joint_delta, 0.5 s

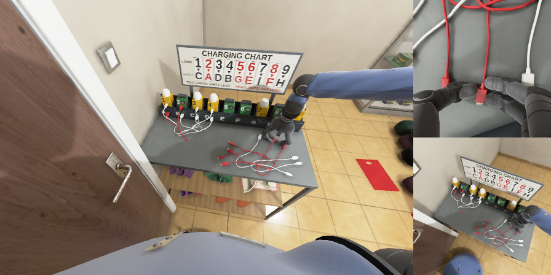R joints 98 54 -121 111 -66 -4 90, 671 -370 2, 0 0 -100, 57 82 0, 12, tips 0 -19 158, 15 13 160, -15 17 160. Torso joints 701. Base. Camera 131 -5 710, 62 2 -79, 3 -100 0

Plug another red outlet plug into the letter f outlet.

R499499499499500500500488t500508495i500493497m500493497 B500500500
